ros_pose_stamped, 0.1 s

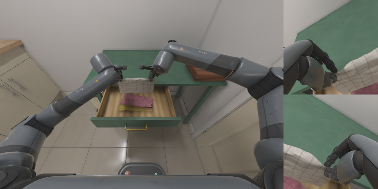R 610 -60 888, 7 13 -99, 99 -12 6, 0, tips 17 40 123, 24 54 124, 6 45 64, -14 43 57. L 611 139 887, 9 -13 -99, -99 -12 -7, 0, tips 16 -40 123, 24 -54 124, 6 -45 63, -14 -43 56. Base. Head 0 49. Camera 128 0 1285, 66 0 -75, 0 -100 0
right_pose: {position: {x: 0.6104, y: -0.0599, z: 0.8881}, orientation: {x: -0.744, y: -0.664, z: -0.072, w: 0.025}}
right_gripper: {position: 0.0000}
right_thumb: {thumb_x: 0.0168, thumb_y: 0.0399, thumb_z: 0.1230}
right_index: {index_x: 0.0241, index_y: 0.0540, index_z: 0.1241}
right_middle: {middle_x: 0.0056, middle_y: 0.0450, middle_z: 0.0645}
right_ring: {ring_x: -0.0136, ring_y: 0.0431, ring_z: 0.0567}
left_pose: {position: {x: 0.6110, y: 0.1390, z: 0.8871}, orientation: {x: 0.744, y: -0.663, z: 0.078, w: 0.021}}
left_gripper: {position: 0.0000}
left_thumb: {thumb_x: 0.0158, thumb_y: -0.0400, thumb_z: 0.1225}
left_index: {index_x: 0.0241, index_y: -0.0538, index_z: 0.1237}
left_middle: {middle_x: 0.0056, middle_y: -0.0449, middle_z: 0.0635}
left_ring: {ring_x: -0.0136, ring_y: -0.0429, ring_z: 0.0561}
base: {forward: 0.0000, left: 0.0000, turn_left: 0.000}
head: {pan: -0.001, tilt: 0.851}

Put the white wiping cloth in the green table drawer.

right_pose: {position: {x: 0.6089, y: -0.0572, z: 0.8650}, orientation: {x: -0.745, y: -0.663, z: -0.075, w: 0.022}}
right_thumb: {thumb_x: 0.0177, thumb_y: 0.0445, thumb_z: 0.1217}
right_index: {index_x: 0.0241, index_y: 0.0489, index_z: 0.1221}
right_middle: {middle_x: 0.0056, middle_y: 0.0450, middle_z: 0.0646}
right_ring: {ring_x: -0.0135, ring_y: 0.0432, ring_z: 0.0566}
left_pose: {position: {x: 0.6101, y: 0.1403, z: 0.8646}, orientation: {x: 0.744, y: -0.663, z: 0.081, w: 0.018}}
left_thumb: {thumb_x: 0.0184, thumb_y: -0.0512, thumb_z: 0.1183}
left_index: {index_x: 0.0231, index_y: -0.0425, index_z: 0.1186}
left_middle: {middle_x: 0.0056, middle_y: -0.0450, middle_z: 0.0634}
left_ring: {ring_x: -0.0134, ring_y: -0.0427, ring_z: 0.0562}
head: {pan: -0.002, tilt: 0.851}
